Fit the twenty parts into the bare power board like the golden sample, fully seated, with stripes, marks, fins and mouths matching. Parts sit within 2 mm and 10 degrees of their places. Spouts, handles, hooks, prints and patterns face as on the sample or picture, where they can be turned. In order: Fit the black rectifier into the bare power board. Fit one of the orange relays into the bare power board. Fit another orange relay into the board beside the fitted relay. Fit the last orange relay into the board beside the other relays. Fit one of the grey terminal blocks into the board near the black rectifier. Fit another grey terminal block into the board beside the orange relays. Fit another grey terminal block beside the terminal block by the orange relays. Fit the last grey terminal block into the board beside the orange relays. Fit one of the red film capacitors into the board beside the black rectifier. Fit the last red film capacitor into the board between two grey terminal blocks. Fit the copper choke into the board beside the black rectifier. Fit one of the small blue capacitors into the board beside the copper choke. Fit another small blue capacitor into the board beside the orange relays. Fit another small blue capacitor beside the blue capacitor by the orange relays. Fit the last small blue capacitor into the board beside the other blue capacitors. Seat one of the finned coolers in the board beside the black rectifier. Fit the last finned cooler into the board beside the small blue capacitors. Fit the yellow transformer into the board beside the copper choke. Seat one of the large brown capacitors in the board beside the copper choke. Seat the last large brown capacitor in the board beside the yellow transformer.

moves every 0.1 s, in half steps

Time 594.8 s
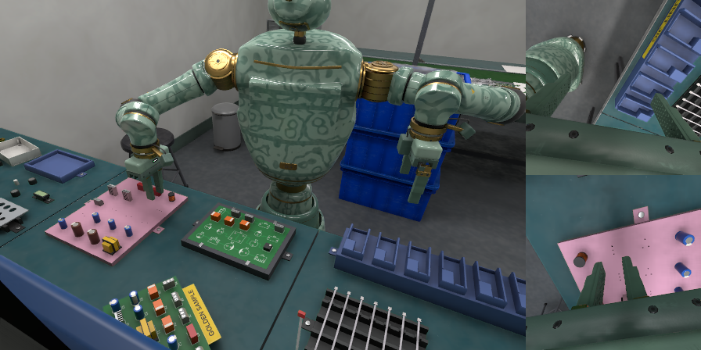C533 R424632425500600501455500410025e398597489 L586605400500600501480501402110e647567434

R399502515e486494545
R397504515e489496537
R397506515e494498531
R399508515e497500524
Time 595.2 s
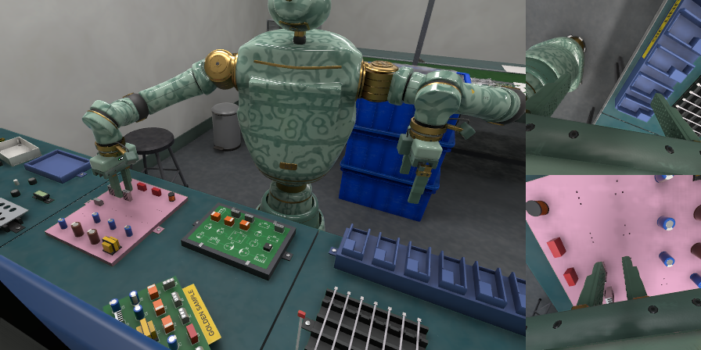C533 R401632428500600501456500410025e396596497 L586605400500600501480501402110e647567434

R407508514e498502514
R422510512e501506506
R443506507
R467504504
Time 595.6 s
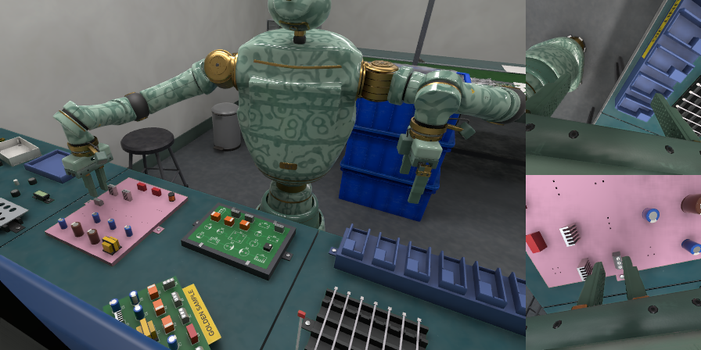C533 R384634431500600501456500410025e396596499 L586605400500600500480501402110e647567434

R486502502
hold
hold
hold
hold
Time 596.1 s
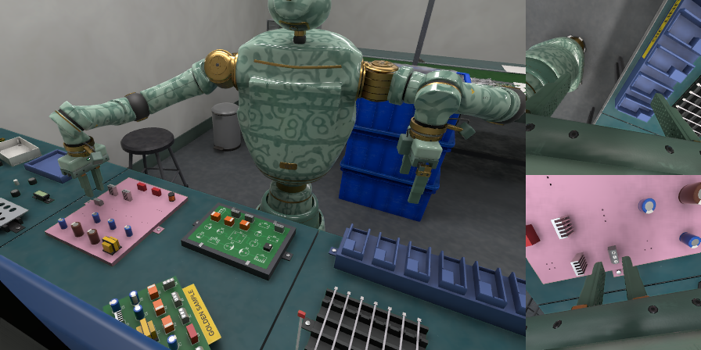C533 R382634431499600500455500410025e396597500 L586605400500600501480501402110e647567434

hold
R502498498
hold
hold
hold
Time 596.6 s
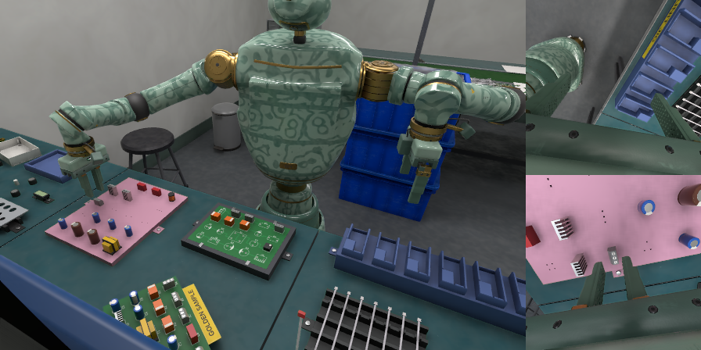C533 R382634431499600500456500410025e396597499 L586605400500600501480501402110e647567434

R500516500
R502534500500500498500
R500538502
R500534502
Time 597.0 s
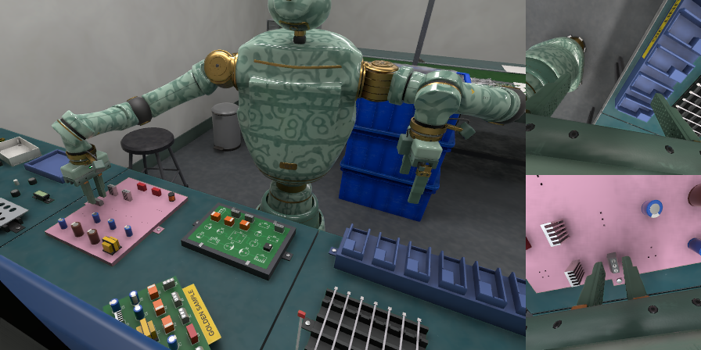C533 R382641431500600501456501410025e397600499 L586605400500600501480501402110e647567434

R502522502
R502510500500500500483
hold
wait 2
R500498500
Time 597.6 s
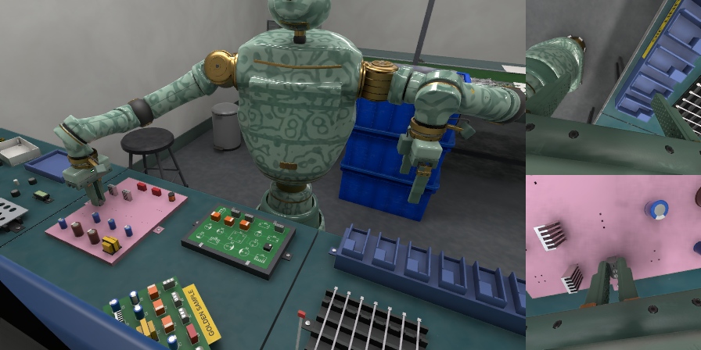C533 R382643431500600501456501410012e398602499 L586605400500600501480501402110e647567434

R500486500
R502470500500498502500
R512454500500494500500
R526444499500486500500e488474496
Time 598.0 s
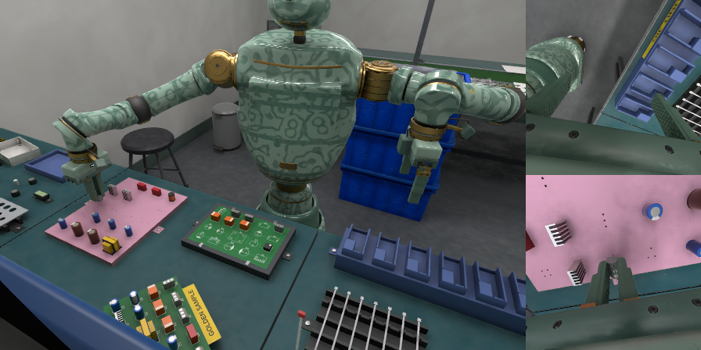C533 R383639430499600501457500410012e396598499 L586605400500600501480501402110e647567434

R551448497500474500500e493480495
R575460494500462500500e495486491
R594478492500454498500e502498484
R602492489500448498500e507506479
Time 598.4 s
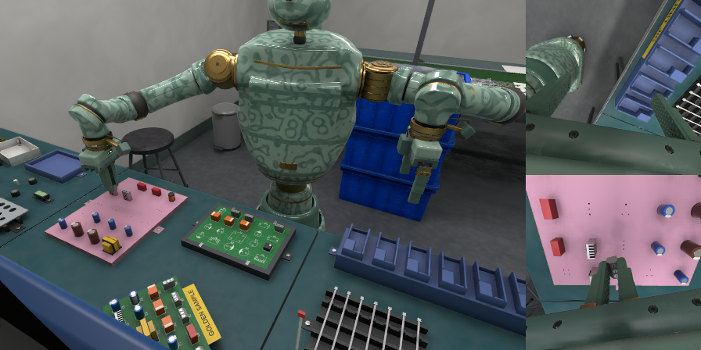C533 R398629429499600501483500402012e395595497 L586605400500600501480501402110e647567434

R608498488500446498500e506502473
R610500490500446498500
R610500490500446498500
R610500488500444498500e517504450
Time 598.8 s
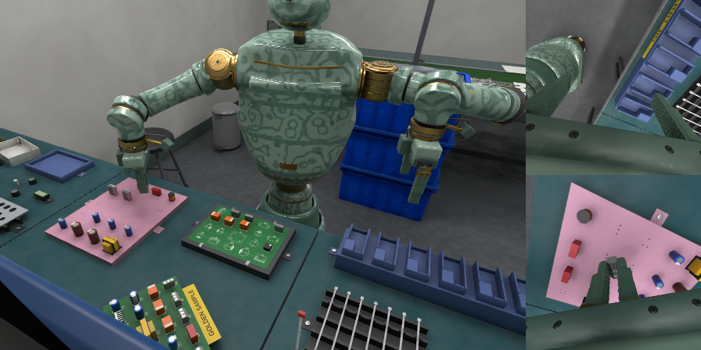C533 R422629427499600501523501403012e397597490 L586605400500600501480501402110e647567434

R608500488500444498500e518498444
R608502490500446498500e522500440
R610508490500446498500e529504437
R608512490498446500500
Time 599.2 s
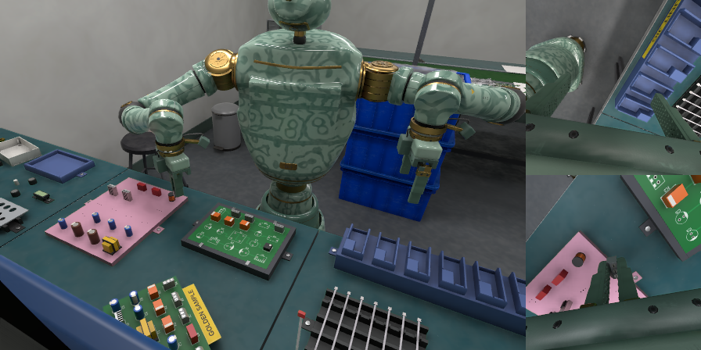C533 R445630424499600501561501421012e402596476 L586605400500600501480501402110e647567434

R606516490498448500500e547518436
R602520491500450498500e551516438
R584520493500458498500
R561520494500470500500
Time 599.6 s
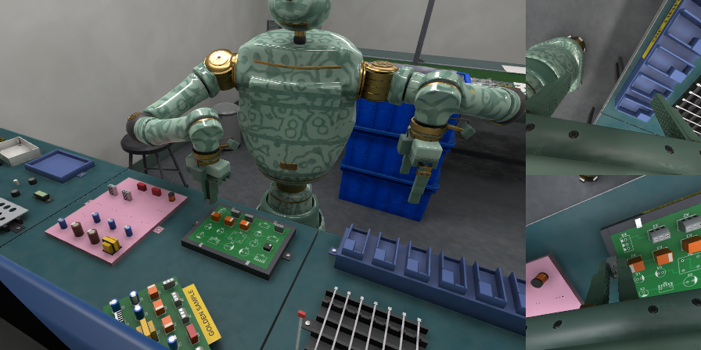C533 R465634422499600501584501445012e413600463 L586605400500600501480501402110e647567434

R537514497500482500500
R516508500
R504504501498498498500
hold
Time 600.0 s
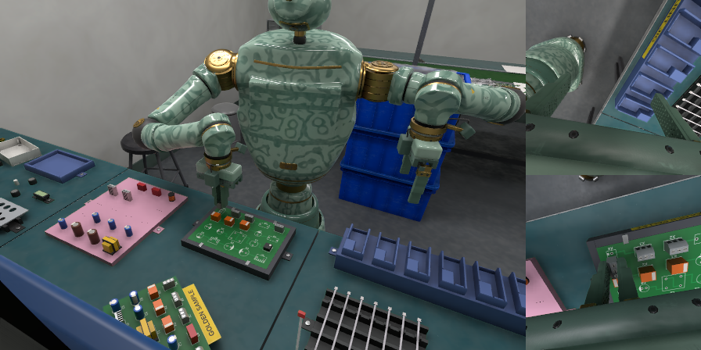C533 R472637421500600501589501455012e417603461 L586605400500600501480501402110e647567434

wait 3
R500500502
hold
R500500502
hold
hold
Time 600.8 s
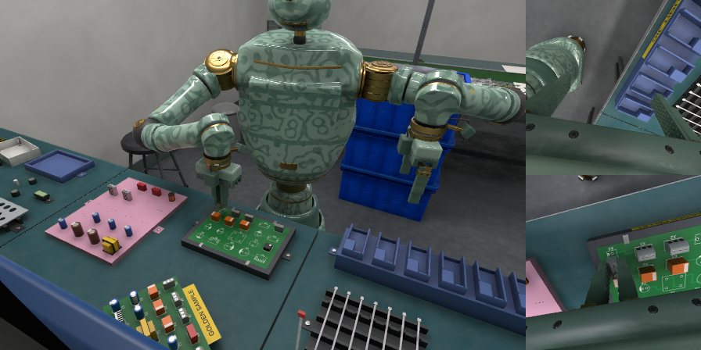C533 R471637421500600501589500455012e416603462 L586605400500600501480501402110e647567434

R500508502
R500516502
R500516502
R500512502
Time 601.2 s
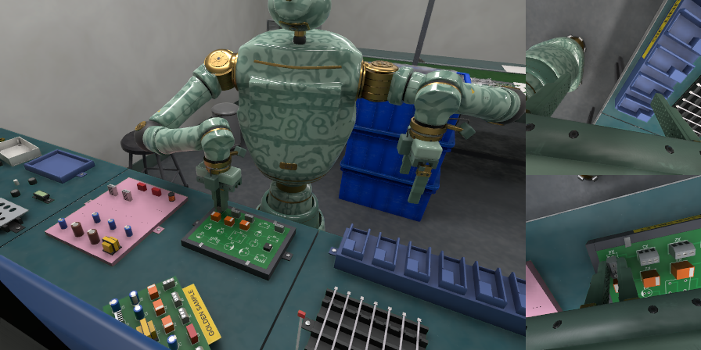C533 R471640421500600501589501455012e417605463 L586605400500600501480501402110e647567434

R500510500
R500512500
hold
hold
hold
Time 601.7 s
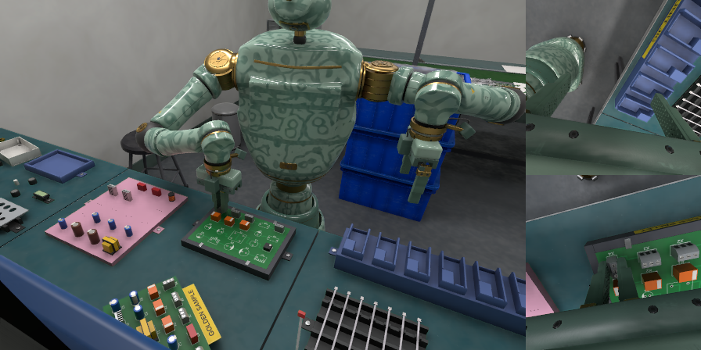C533 R471642421500600501589501455012e417607463 L586605400500600500480500402110e647567434

R500504502500500500510
R500504502500500500507
hold
hold
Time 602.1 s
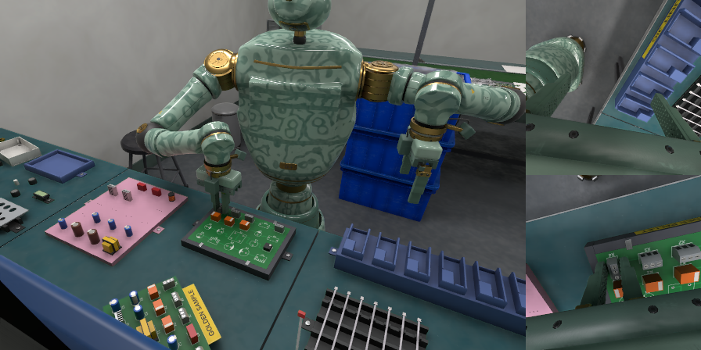C533 R471642422500600501589501455019e417607464 L586605400500600501480501402110e647567434

R500490500
R500480500
R500468502
R500458502e492468485
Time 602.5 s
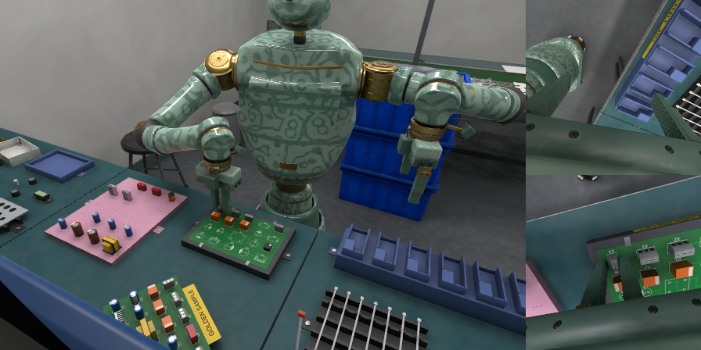C533 R471638421500600501589500455019e416604462 L586605400500600501480501402110e647567434

R491460505500508500500e487468492
R479474509500520500500e477472507
R457488519502536500500e464478528
R438494528500554500500e451480550
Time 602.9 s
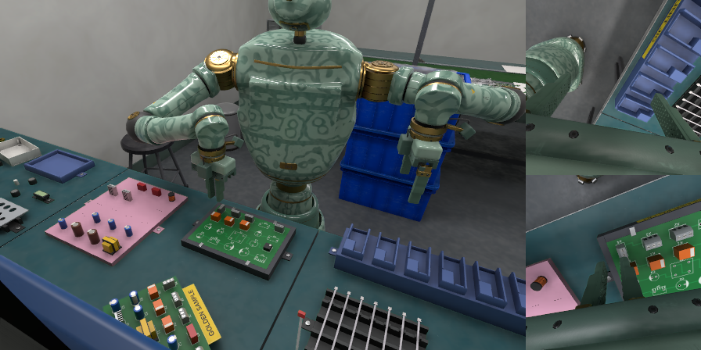C533 R466632424500600501582501442019e411598464 L586605400500600501480501402110e647567434

R423498532500566500505e443478567
R415500535500574500500e443474577
R412500537500576500500e449470582
R412502537500576500500
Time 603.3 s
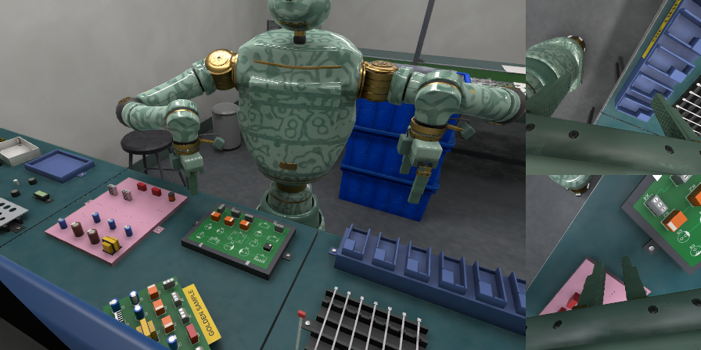C533 R448632431500600500539500408024e399592481 L586605400500600501480501402110e647567434

R414506537502576500500
R412506537502576500500
R417506535502572500500
R425506532500566500500
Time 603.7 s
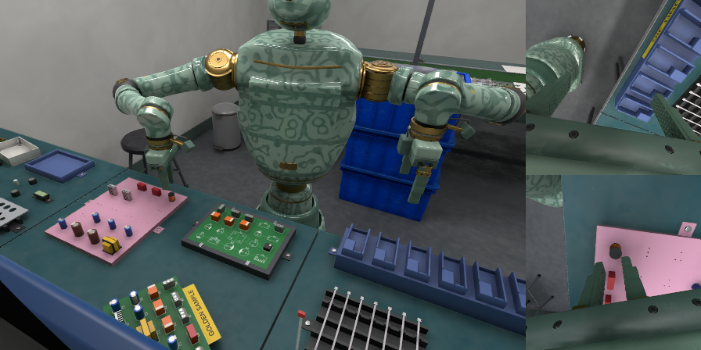C533 R432633438500600501490501401024e392583500 L586605400500600501480501402110e647567434

R440506526500552502500
R459504517500532502500
R481502510500518500500
R494502503
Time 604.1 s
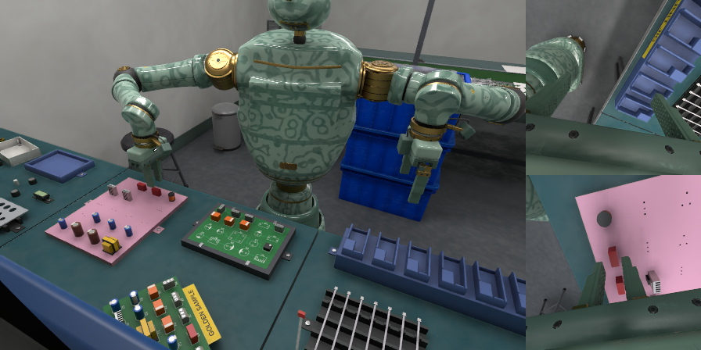C533 R420634443500600500456500410024e390578508 L586605400500600501480501402110e647567434

hold
hold
R500498500
R500506500
R500522500
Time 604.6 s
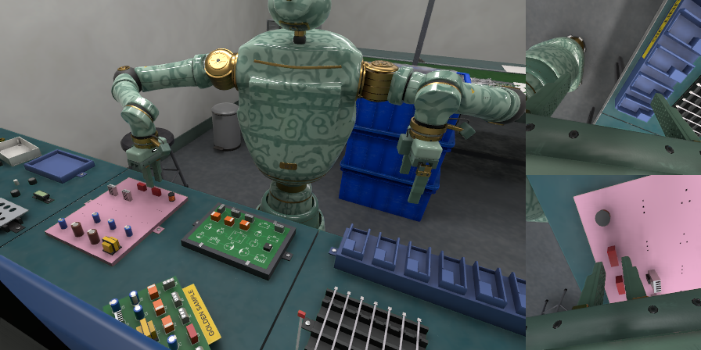C533 R420635443500600500455500411024e390578508 L586605400500600501480501402110e647567434

R500534502
R500534502
R502524500
R502514500
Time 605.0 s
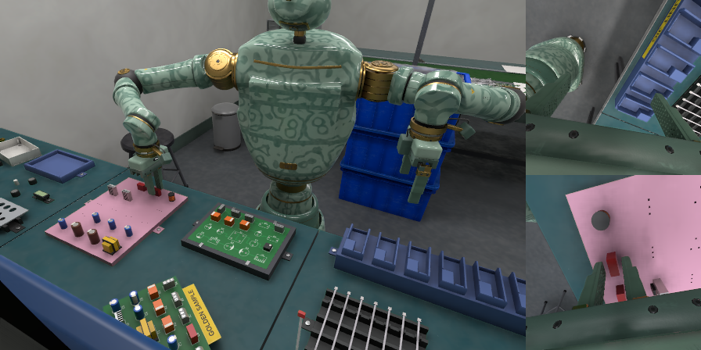C533 R420642443500600501455500410024e390580508 L586605400500600501480501402110e647567434

hold
hold
R500500502500500500484
hold
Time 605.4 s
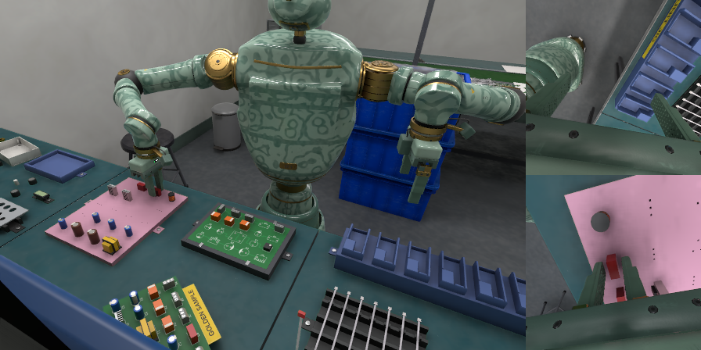C533 R420643443500600501455500410022e390580508 L586605400500600501480501402110e647567434

hold
R500498500
R500496500
R500486500500500500497
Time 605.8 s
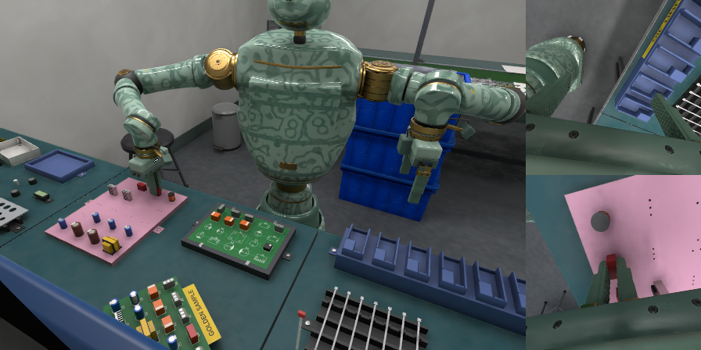C533 R420642443500600501455500410011e390580508 L586605400500600501480501402110e647567434

R502470500500498500497
R511454495500498500504
R524446489
R544450476
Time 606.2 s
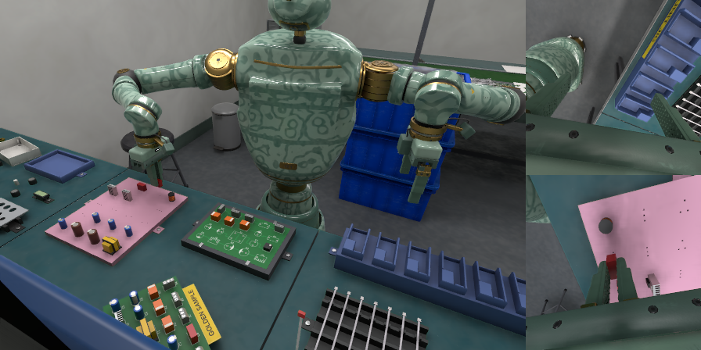C533 R422634442500600500456500410011e390579506 L586605400500600500480501402110e647567434

R563460464
R580478456
R589492451
R593498450500502500500
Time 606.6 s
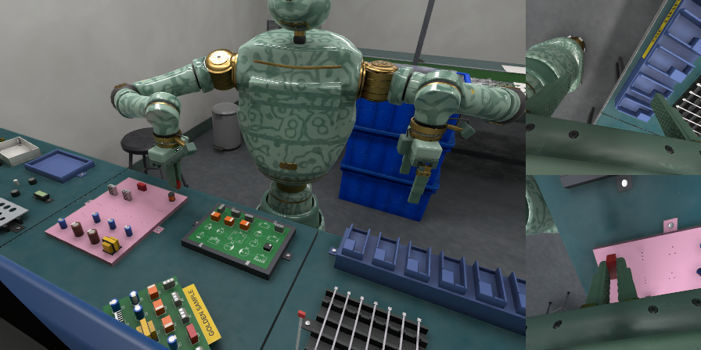C533 R439628433500600501456501410011e395585487 L586605400500600501480501402110e647567434

R593500450
R593500452
R591500452e558514411
R591500450e564512416
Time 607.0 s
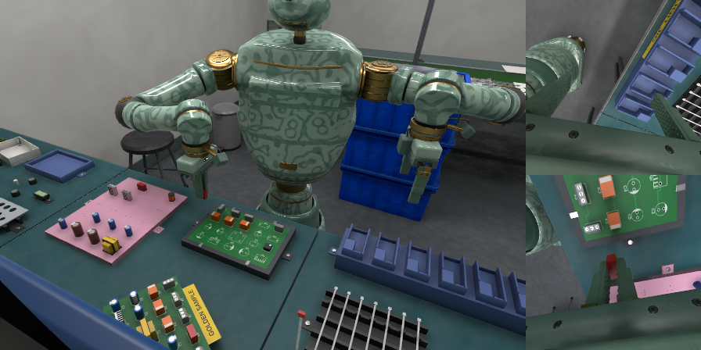C533 R462629420499600502455501411011e406588466 L586605400500600501480501402110e647567434

R593500450e569508422
R593500452e574504429
R591502452e577504436
R591506452e582510442
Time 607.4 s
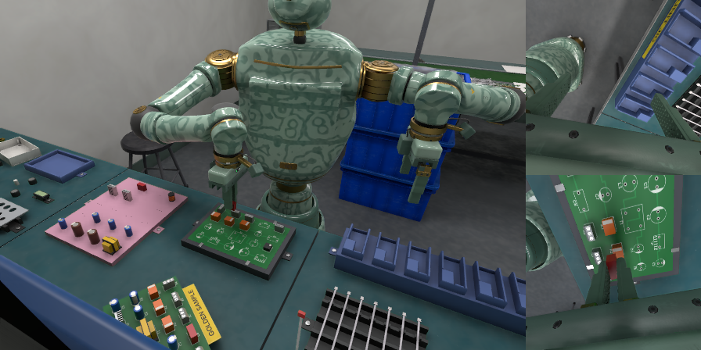C533 R482629409499600502455501411011e422589449 L586605400500600500480501402110e647567434

R591514450
R591518452
R587520455
R570522461
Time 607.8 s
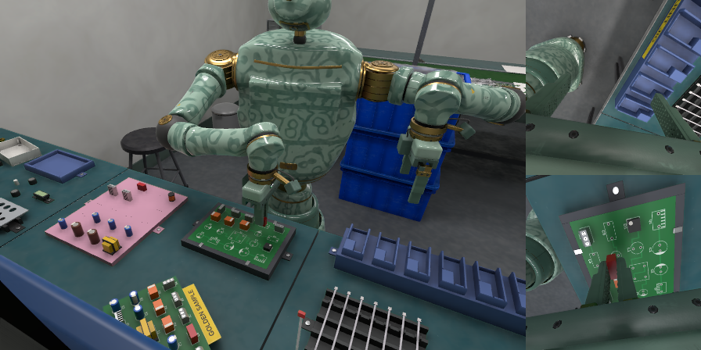C533 R499633399499600502455501411011e442591439 L586605400500600501480501402110e647567434

R550520470e560520490
R530516484
R513512494
hold
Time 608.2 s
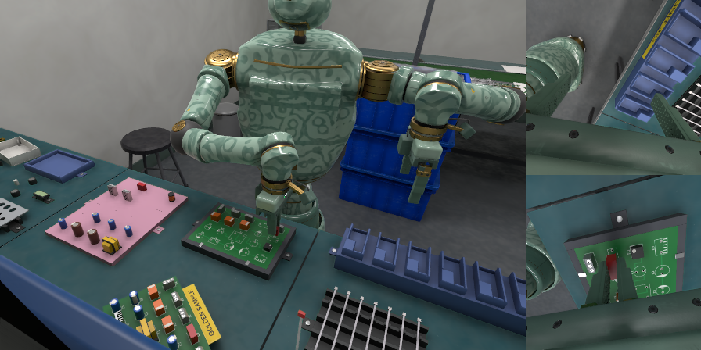C533 R507636395499600501455501411011e451594437 L586605400500600500480501402110e647567434

hold
hold
R498510502
R498520502
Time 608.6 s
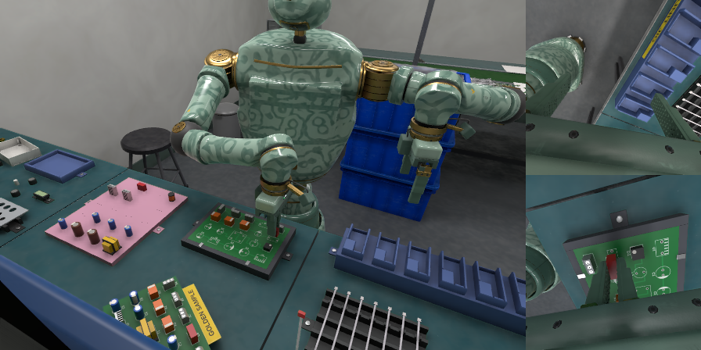C533 R507637395500600501455501411011e451595437 L586605400500600501480501402110e647567434

R498518500
R500512500
R500510502
R500512502
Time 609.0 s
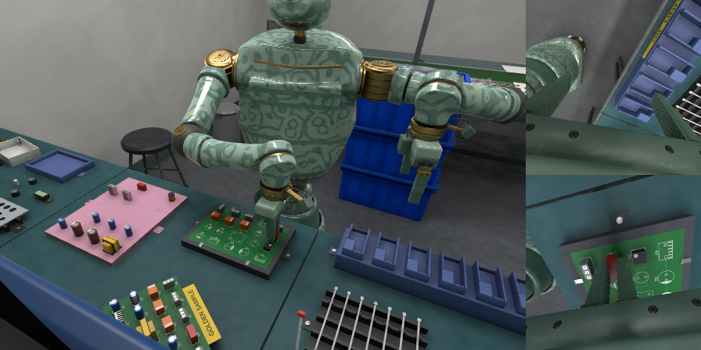C533 R506641395500600501455501411011e451597438 L586605400500600501480501402110e647567434

hold
hold
hold
R500504500500500500510
R500504500500500500507
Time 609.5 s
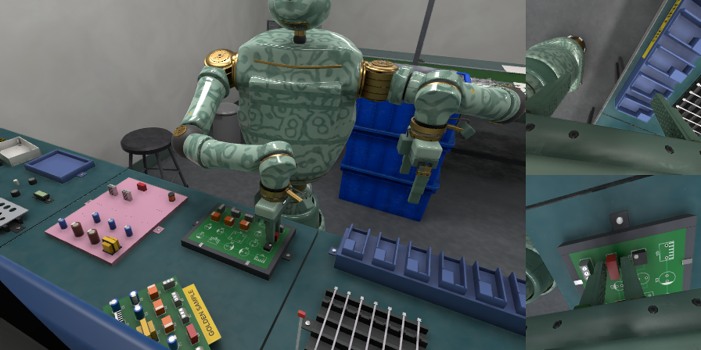C533 R506642395500600501455501411021e451597439 L586605400500600501480501402110e647567434

hold
hold
R500490502
R498480502
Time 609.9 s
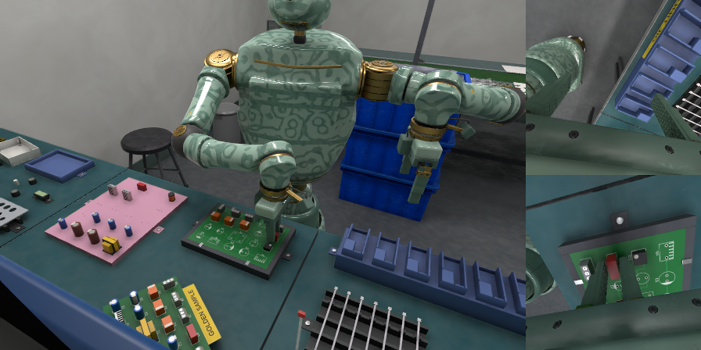C533 R507641395500600501455501411018e451597438 L586605400500600501480501402110e647567434

R489468505
R478460513
R458462525
R437476536e431492519
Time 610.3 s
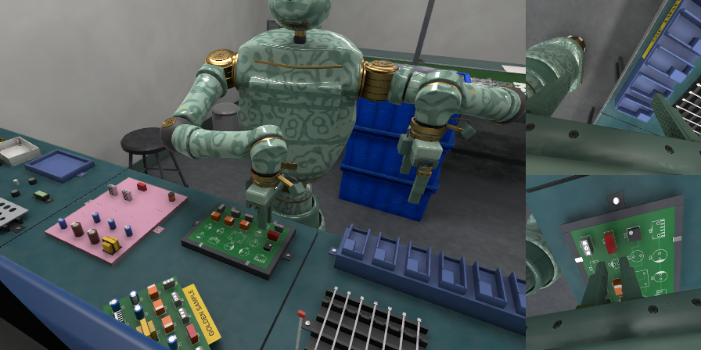C533 R500633398500600500455500411018e444592438 L586605400500600501480501402110e647567434

R422488542
R415496545
R413498549502500500506
R411500549e420502556
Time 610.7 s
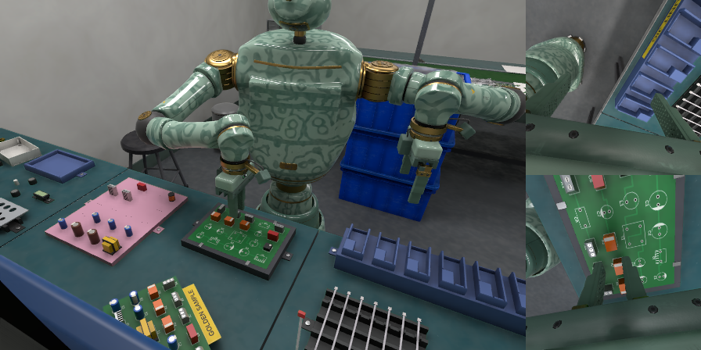C533 R481632408500600500455500411024e426592447 L586605400500600501480501402110e647567434

R411500549e425504563
R411500549e427500567
R411500549e430496571
R411500549e435494576
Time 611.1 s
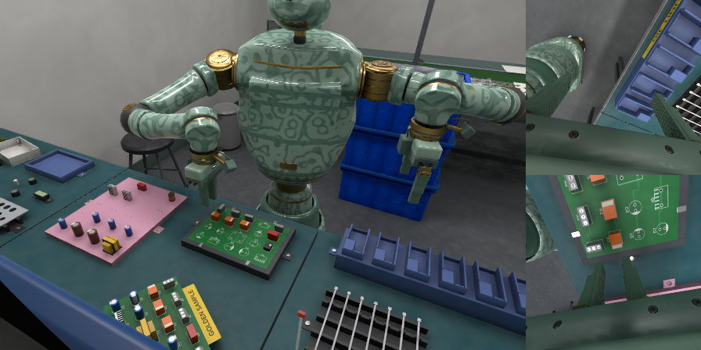C533 R462632419500600500455500411024e410592462 L586605400500600501480501402110e647567434

R411498549e441492581
R411498549
R411500549
R411500547
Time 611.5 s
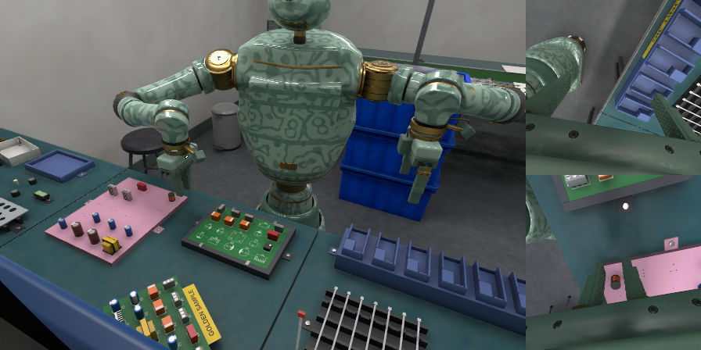C533 R443632430500600501455501411024e398589481 L586605400500600501480501402110e647567434

R411502549
R413504549
R413506547
R413506547
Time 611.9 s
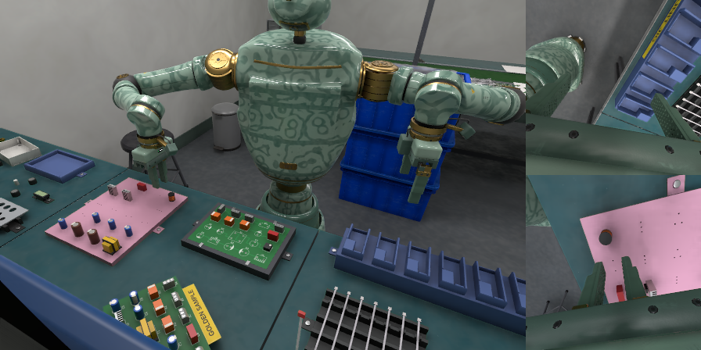C533 R423633440500600501455501410024e391582502 L586605400500600501480501402110e647567434

R417508546
R426508543
R441506533
R461502521
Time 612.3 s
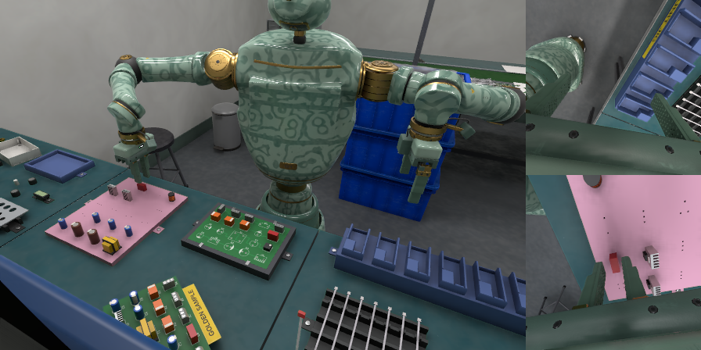C533 R409634449500600501455501410024e390571516 L586605400500600501480501402110e647567434

R478502513
hold
hold
R500498500
hold
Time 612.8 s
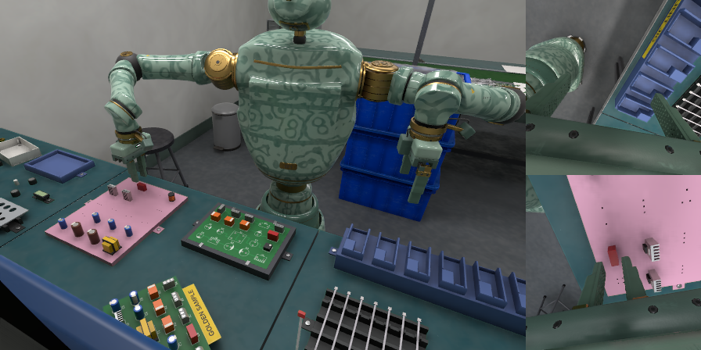C533 R407634450500600501455501410024e390569518 L586605400500600501480501402110e647567434

R500508500
R502524500
R502534500
R500534500
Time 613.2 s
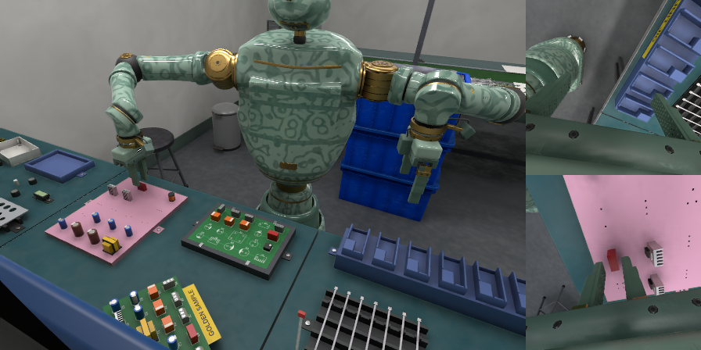C533 R407639449500600501456501410024e390570518 L586605400500600501480501402110e647567434

R500524502
R500514500
hold
hold
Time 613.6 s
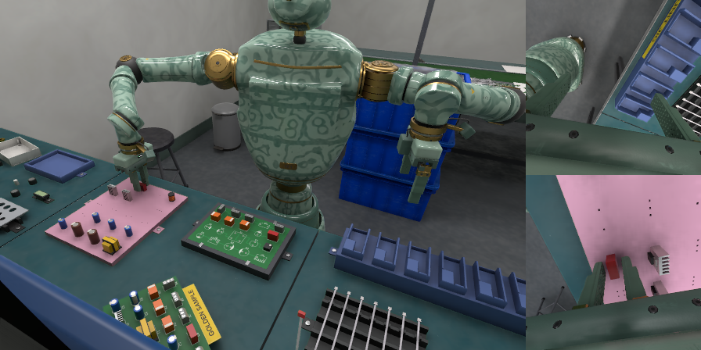C533 R407643449500600501455501410024e390571517 L586605400500600501480501402110e647567434

R500500502500500500484
hold
hold
hold
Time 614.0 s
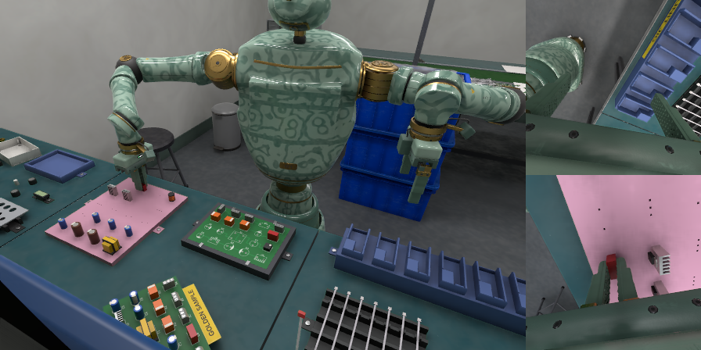C533 R407643450500600501455501410011e390571517 L586605400500600501480501402110e647567434

R502496500
R502484500498500500497
R502470500498500500497
R511456495500500500504
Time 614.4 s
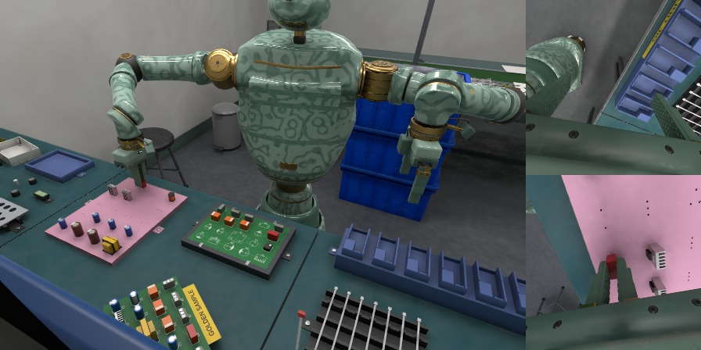C533 R407639450500600500455500410011e390570518 L586605400500600501480501402110e647567434

R524446489
R547450480
R570460471
R588478461
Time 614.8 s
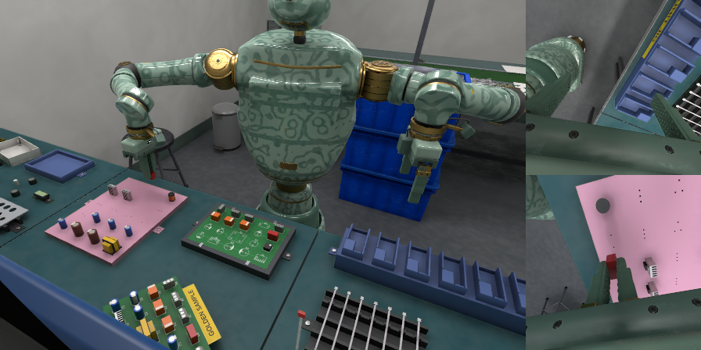C533 R419628444500600500455500411011e390575511 L586605400500600500480501402110e647567434

R597494456
R599500457
R601498457500500500500
R603498457
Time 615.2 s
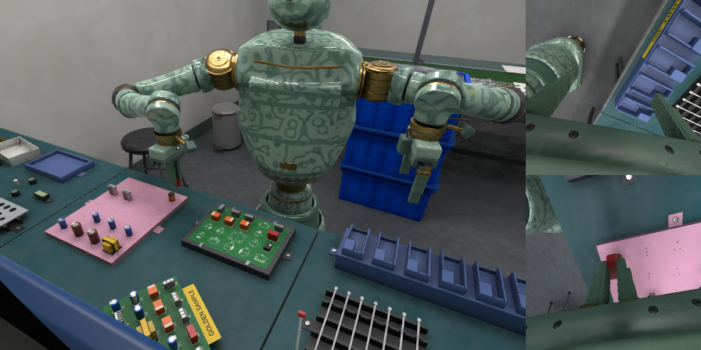C533 R441628434499600501456501410011e394587490 L586605400500600500480501402110e647567434

R601500457
R601500457
R600500459e559514405
R600500459e566512412
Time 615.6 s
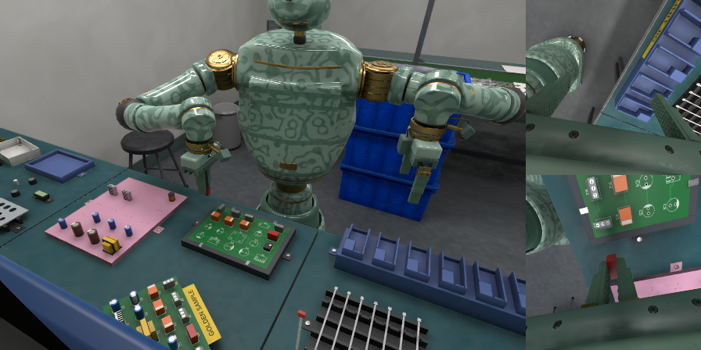C533 R463629424499600501455501411011e405590467 L586605400500600501480501402110e647567434

R601502457e572508417
R601506457e576508425
R598514459e581514434
R598518459e586518443
